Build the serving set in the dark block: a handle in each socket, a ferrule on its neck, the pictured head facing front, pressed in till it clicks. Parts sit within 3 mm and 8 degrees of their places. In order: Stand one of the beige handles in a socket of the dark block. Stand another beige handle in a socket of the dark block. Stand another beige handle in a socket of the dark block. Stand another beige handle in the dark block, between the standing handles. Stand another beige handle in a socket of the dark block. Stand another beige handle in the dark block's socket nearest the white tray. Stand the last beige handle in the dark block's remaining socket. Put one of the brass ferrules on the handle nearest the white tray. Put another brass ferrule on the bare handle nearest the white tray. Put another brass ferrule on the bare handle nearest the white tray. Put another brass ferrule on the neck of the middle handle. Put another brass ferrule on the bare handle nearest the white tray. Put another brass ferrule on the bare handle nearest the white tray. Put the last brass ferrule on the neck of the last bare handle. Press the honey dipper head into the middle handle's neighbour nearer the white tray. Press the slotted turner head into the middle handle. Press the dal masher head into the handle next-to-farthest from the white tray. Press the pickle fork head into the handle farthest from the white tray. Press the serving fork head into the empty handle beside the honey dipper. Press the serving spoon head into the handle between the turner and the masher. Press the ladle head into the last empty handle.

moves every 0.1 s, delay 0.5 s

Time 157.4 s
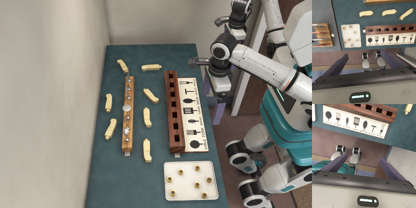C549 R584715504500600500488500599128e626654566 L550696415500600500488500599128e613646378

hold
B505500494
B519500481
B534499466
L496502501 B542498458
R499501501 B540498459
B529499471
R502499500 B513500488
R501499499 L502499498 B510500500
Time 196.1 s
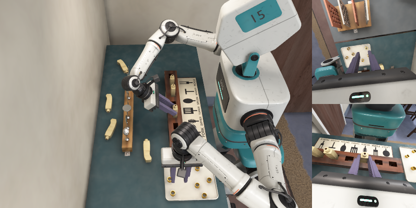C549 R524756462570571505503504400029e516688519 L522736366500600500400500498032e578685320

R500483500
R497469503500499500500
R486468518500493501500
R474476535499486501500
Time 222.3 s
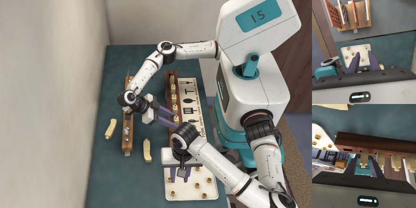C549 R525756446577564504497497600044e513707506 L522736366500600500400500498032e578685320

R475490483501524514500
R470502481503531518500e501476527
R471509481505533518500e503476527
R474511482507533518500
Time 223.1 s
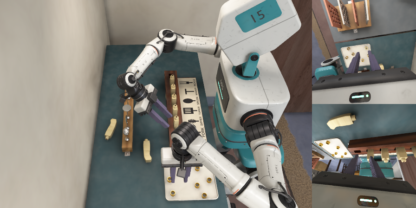C549 R511750437551583477546496589044e514694516 L522736366500600500400500498032e578685320

R477518484516533511500
R479522485516530508500e511489451
R483524488514526506500
R489522493510519504500
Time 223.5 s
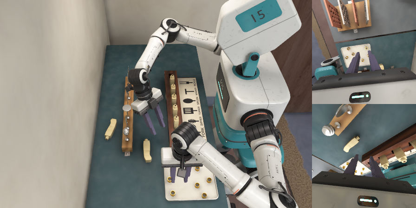C549 R502754431521595476580498560044e517683516 L522736366500600500400500498032e578685320

R495518497507511502500
R498510500503505501500
R500503500
hold
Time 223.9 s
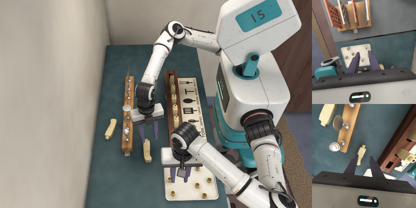C549 R492765424501600496599499516044e520679496 L522736366500600500400500498032e578685320

hold
hold
R500510500
R500520500
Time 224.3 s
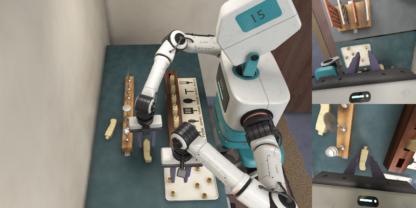C549 R491769424500600500600500508044e521681490 L522736366500600500400500498032e578685320

R501521500
R501515500
R501508500
hold
hold
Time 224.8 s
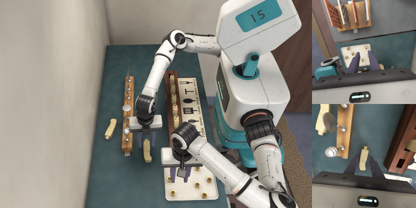C549 R491773424500600500600500509044e520683490 L522736366500600500400500498032e578685320

R500500500
R500500500500500500478
hold
hold
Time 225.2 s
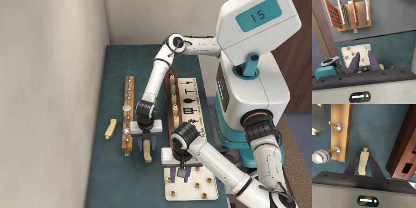C549 R492777424500600500600500509044e520685490 L522736366500600500400500498032e578685320

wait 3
R501499501
R504491503
R509484505500500500490
R516491508
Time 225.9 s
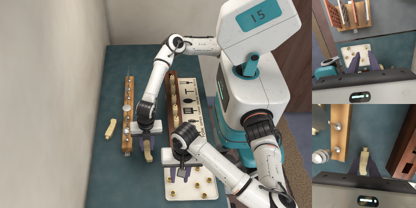C549 R492777424500600500600500509029e520685490 L522736366500600500400500498032e578685320

R520503511
R514510508
R505511503
R501508500
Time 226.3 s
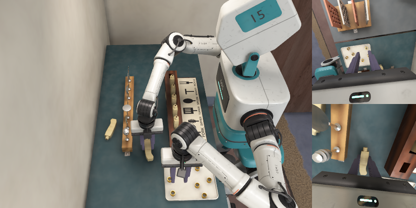C549 R494773425500600500600500509029e520682492 L522736366500600500400500498032e578685320

hold
hold
R500500500500500500515
hold
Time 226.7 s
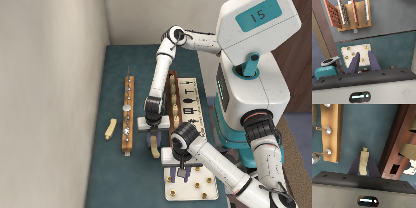C549 R499776428500600500600500509028e520680495 L522736366500600500400500498032e578685320

hold
hold
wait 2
R500500500499500500500
R500498501490500499500
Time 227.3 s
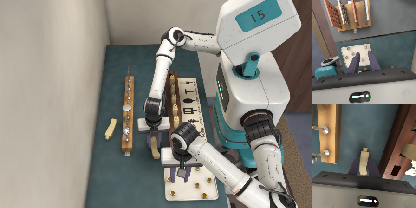C549 R499777428500600500600500509039e520681495 L522736366500600500400500498032e578685320

R499496502480500498500
R499495503470500497500e490507570
R500496503465500496500e493522580
R501497503466500495500e498536577
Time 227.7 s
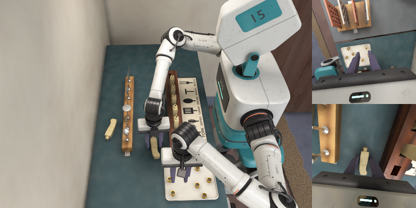C549 R499777428500600499600500509043e520681495 L522736366500600500400500498032e578685320

R500498502470500496500
R499499501478500497500
R500500501485500498500
R500500500
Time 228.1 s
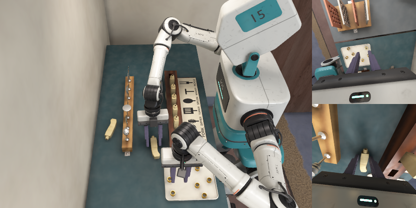C549 R499775429503592460600500509043e517684522 L522736366500600500400500498032e578685320

R500500501498500500500
R500500500
hold
hold
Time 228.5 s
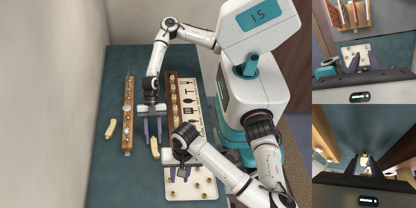C549 R499775430506571430600500509043e519701543 L522736366500600500400500498032e579685320

hold
R500500500500497500500
R501500500500495500500
R501501500500496500500
hold
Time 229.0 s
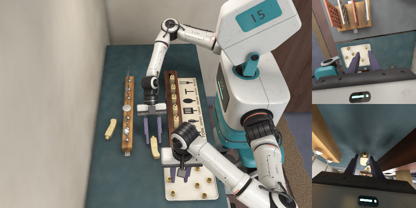C549 R499775430506571430600500509043e520703544 L522736366500600500400500498032e578685320

hold
hold
R500500500500500500478
hold
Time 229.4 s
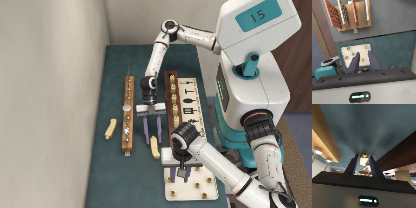C549 R500775430510571430599500514043e519705544 L522736366500600500400500498032e578685320

hold
hold
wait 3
Re500510503
R500500500500500500490e502515504
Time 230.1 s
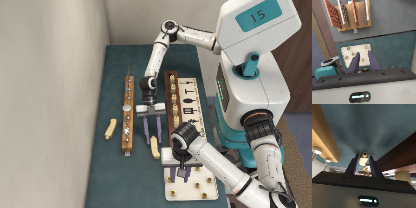C549 R500775430510571430599500514029e519705544 L522736366500600500400500498032e578685320

R500493500502500500500e500507501
R500478500508500501500e497485492
R502463500516500502500e495457480
R506454501525500504500
R512453502532501505500
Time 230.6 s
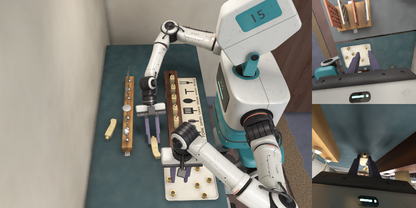C549 R500775430510571430599500514029e520708545 L522736366500600500400500498032e578685320

R518455504536503506500
R524463504535510504500
R527475503529522501500
R527485502522531498500
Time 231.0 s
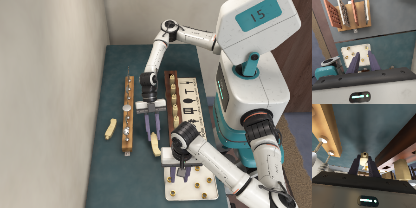C549 R500764430509582443599499514029e518693536 L522736366500600500400500498032e578685320

R525489500518535497500e519483457
R523491498516536495500e517491460
R520493496515536493500e511501465
R516495495513536491500e498517474
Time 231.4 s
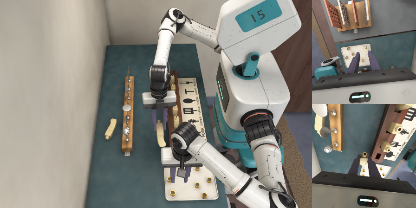C549 R509746431501599490600500502029e524668508 L522736366500600500400500498032e578685320

R514496495511537490500e488526485
R512497497510537489500e488524494
R509497498508537488500
R507499499506535488500
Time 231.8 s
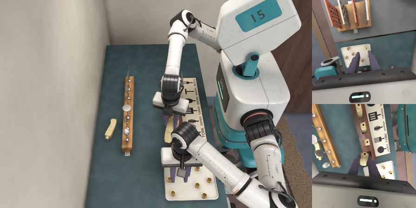C549 R520741431512598517584500445029e531664491 L522736366500600500400500498032e578685320

R505501501504532488500
R503504502502525490500
R502508501501516494500
R501508500501508497500
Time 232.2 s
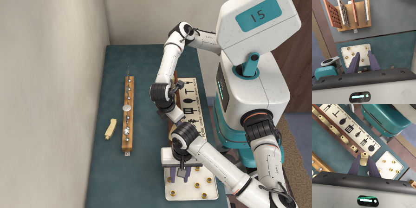C549 R525739429535592519548500412029e526673487 L522736366500600500400500498032e578685320

hold
hold
R500500500
hold
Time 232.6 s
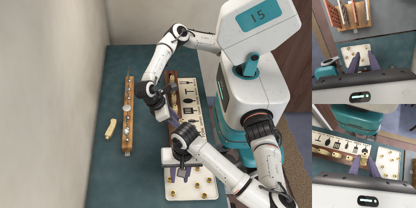C549 R527741429555583503505500400029e521677495 L522736366500600500400500498032e578685320

hold
hold
hold
R501503501502501500500
